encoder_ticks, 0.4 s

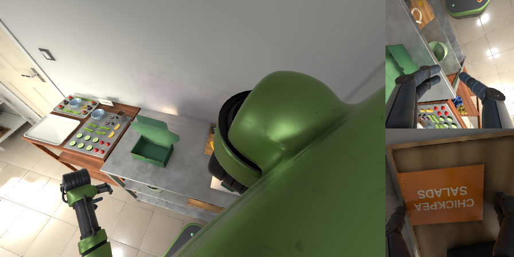R joints 87 42 13 32 -18 128, 124 -838 877, -9 -5 -99, -43 90 -1, 126, tips 0 -89 137, 12 88 138, -12 88 138. L joints -20 15 88 -23 -103 -83, 548 54 1034, 2 -31 -95, 15 94 -31, 34, tips 0 26 145, 12 -25 147, -12 -25 147. Torso joints 836. Base. Head -50 52. Camera 81 -62 1835, 39 -47 -79, -77 -64 0
3033,2526,2201,2418,1841,3506,126,0,-89,137,12,88,138,-12,88,138,1826,2224,3045,1786,879,1105,34,0,26,145,12,-25,147,-12,-25,147,836,0,0,2048,1480,2640

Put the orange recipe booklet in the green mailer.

3047,2455,2346,2365,1751,3573,126,0,-90,137,12,88,138,-12,88,138,1825,2224,3045,1786,878,1105,34,0,26,145,12,-25,146,-12,-25,146,836,0,0,2048,1480,2640
